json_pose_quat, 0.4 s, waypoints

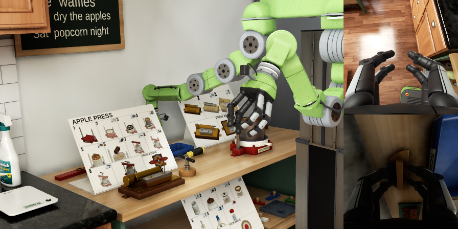R 258 -762 28, 0 1 -100, -10 99 1, 30, tips 18 -23 146, 18 23 146, -18 23 147, -18 -23 147. L 574 283 336, 62 7 -78, 9 -100 -2, 27, tips 18 22 146, 18 -21 146, -18 -21 146, -18 21 147. Base. Camera 1314 1173 592, -51 -84 -19, -85 52 -4
{"right": {"position": [0.258, -0.762, 0.028], "rotation": [0.001, 0.051, -0.999, -0.003], "gripper": 0.030, "thumb": [0.018, -0.023, 0.146], "index": [0.018, 0.023, 0.146], "middle": [-0.018, 0.023, 0.147], "ring": [-0.018, -0.023, 0.147]}, "left": {"position": [0.574, 0.283, 0.336], "rotation": [0.023, -0.943, -0.041, -0.329], "gripper": 0.027, "thumb": [0.018, 0.022, 0.146], "index": [0.018, -0.021, 0.146], "middle": [-0.018, -0.021, 0.146], "ring": [-0.018, 0.021, 0.147]}, "base": [0.000, 0.000, 0.000]}

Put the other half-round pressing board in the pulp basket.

{"right": {"rotation": [0.000, 0.047, -0.999, 0.001], "gripper": 0.022, "thumb": [0.018, -0.018, 0.146], "index": [0.018, 0.019, 0.146], "middle": [-0.018, 0.017, 0.147], "ring": [-0.018, -0.017, 0.147]}, "left": {"position": [0.573, 0.283, 0.336], "rotation": [0.022, -0.944, -0.041, -0.326], "gripper": 0.026, "index": [0.018, -0.021, 0.147], "middle": [-0.018, -0.022, 0.147], "ring": [-0.018, 0.022, 0.147]}}
